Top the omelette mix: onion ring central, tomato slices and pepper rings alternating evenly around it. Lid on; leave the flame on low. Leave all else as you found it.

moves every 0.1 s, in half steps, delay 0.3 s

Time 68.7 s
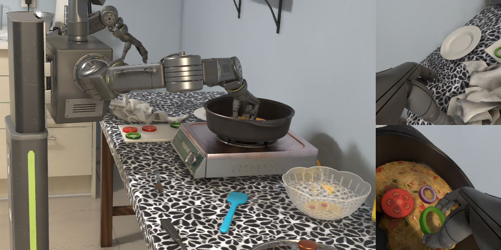C517 R549631704500600500574500567047t514511605i519570605m505570605r491536548l482535544e502577620 L449614844500600500408500462080t513510603i518411604m503410605r489410602l476412586e360603827

hold
R498496498t500505500i500497500m500497500
R498494498t500502500i500499500m500499500
R498488500t500499500i500501500m500501500
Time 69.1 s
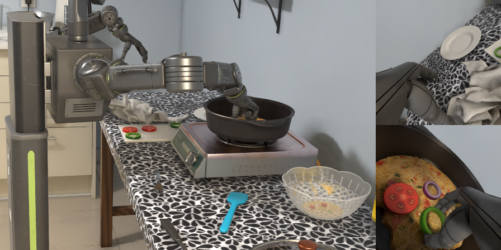C517 R549635704500600500574500567047t513511604i519570605m505570605r491536548l482535544e502578620 L449614844500600500408500462080t513510603i518411604m503410605r489410602l476412586e360603827

R500480500t500499500i500502500
R500462500t500498500i500502500m500502500
R498442498t500498500i500503500m500503500
R494414502500492500500t500493500i500506500m500506500r500500501l500500501
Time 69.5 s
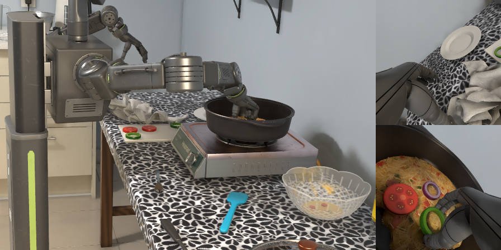C517 R549634704500600500574500567048t512510604i520570605m505571606r491536548l482535544e502577620 L449614844500600500408500462080t513510603i518411604m503410605r489410602l476412586e360603827

R484394512500482500500t500488500i500511500m500510500r500498503
R462400538500476500500t500487500m500511500l500498505e500458520
R441424565500472500500i500507500r501498503e506452534
R423456585500474500500r501498503l500500503
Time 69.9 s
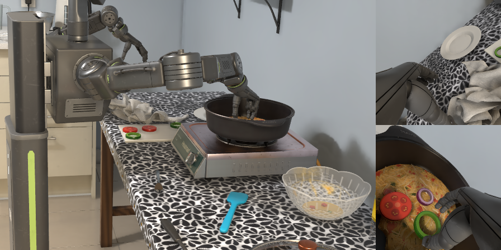C517 R549625704500600500573500568054t512507604i520574606m505574606r491536548l482535544e501575620 L449614844500600500408500462080t513510603i518411604m503410605r489410602l476412586e360603827

R415480595500474500500r500500502l501500501
R411494599500476500500r500500502l501500501
R409500601500476500500
R409502601502476500500r500500502l500500501e521466582
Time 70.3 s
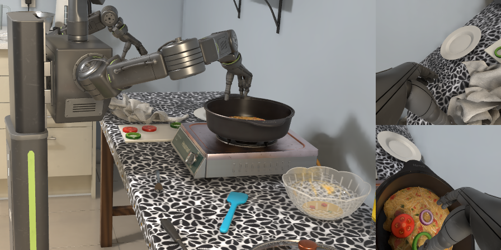C517 R541610714500600500562500579078t512494604i520584606m505585606r492533552l482533548e502567625 L449614844500600500408500462080t513510603i518411604m503410605r489410602l476412586e360603827

R409502601502476500500l500500501e517466588
R409508599502476500500e515470594
R409516597502474502500r500501501e515478598
R411532593502474502500
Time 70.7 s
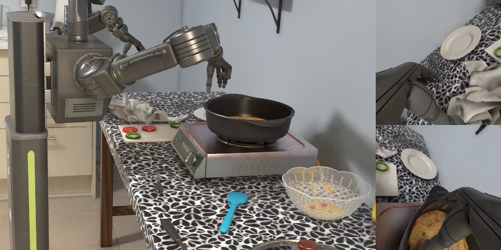C517 R525610733500600499550500587078t512494604i520585606m505585606r492533554l482533549e506561637 L449614844500600500408500462080t513510603i518411604m503410605r489410602l476412586e360603827

R413546587502474502500
R417564581502476500500
R419576575502476500500
R423584571502476500500
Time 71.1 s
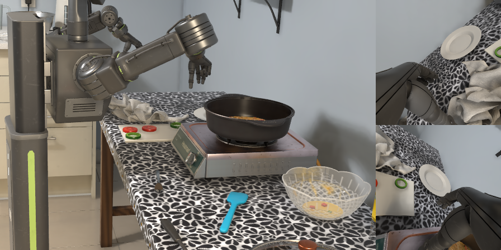C517 R509612751500600499535501594078t512494604i520584606m505585606r492534555l482533550e509557655 L449614844500600500408500462080t513510603i518411604m503410605r489410602l476412586e360603827

R425586567502474500500e503538602
R425588567502476500500
R425590567502476500500
R425590567502476500500
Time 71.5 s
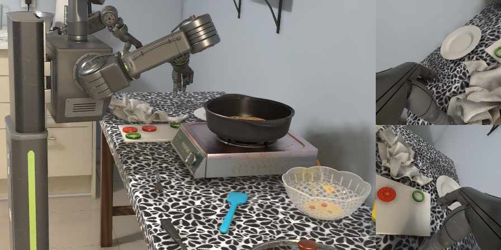C517 R495625765500600499521501598078t512494604i520584606m505585606r492534556l482533550e511560673 L449614844500600500408500462080t513510603i518411604m503410605r489410602l476412586e360602827

R425590567502476500500
R431590561502478500500e485582586
R441590553502480500500e491608568
R460578535e499612540
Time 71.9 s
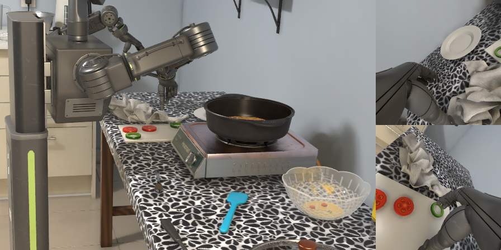C517 R484639776500600499508501600078t512494604i520584606m505585606r492534556l482533550e510568691 L449614844500600500408500462080t513510603i518411604m503410605r489410602l476412586e360603827

R480562516502494500500e502598518
R494536504e504560502
R500516498e502532500
Re502510498
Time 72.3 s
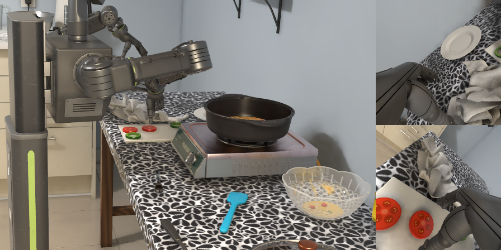C517 R471656788500600499494501600078t512494604i520584606m505585606r492534556l482533550e509585704 L449614844500600500408500462080t513510603i518411604m503410605r489410602l476412586e360603827

R500500498
hold
R498502498t500503500i500499500m500498500
R498514498t500509500i500493500m500493500e502526496
